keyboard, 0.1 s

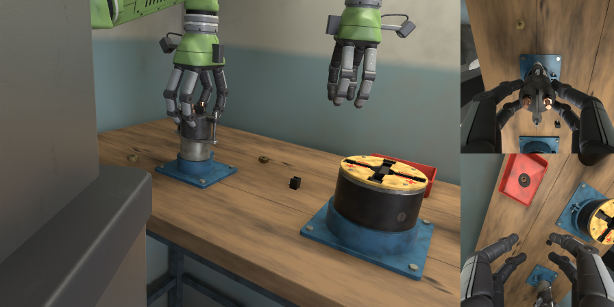R 219 101 639, -1 100 0, -9 0 -100, 49, tips 19 -38 147, 18 28 147, -18 27 147, -18 -27 147. L -51 161 641, 0 100 0, 57 0 82, 43, tips 18 29 146, 18 -29 146, -18 -29 146, -18 29 146. Camera 274, 2 34 94, 100 -7 0

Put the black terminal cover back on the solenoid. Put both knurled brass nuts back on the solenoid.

R> x3 thumb 0 -6 0 index 0 10 0 middle 0 11 0 ring 0 -11 0 L> x15 thumb 0 2 0 index 0 -3 0 middle 0 -3 0 ring 0 3 0
